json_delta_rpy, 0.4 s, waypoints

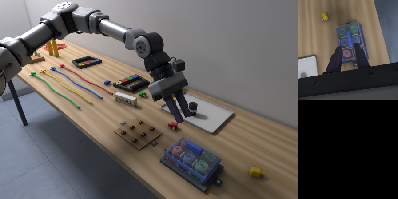R 526 -476 164, -13 -60 -79, -98 21 0, 28. Base. Camera 66 -637 499, 74 44 -51, 52 -85 1

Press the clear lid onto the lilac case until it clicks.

{"done": true}
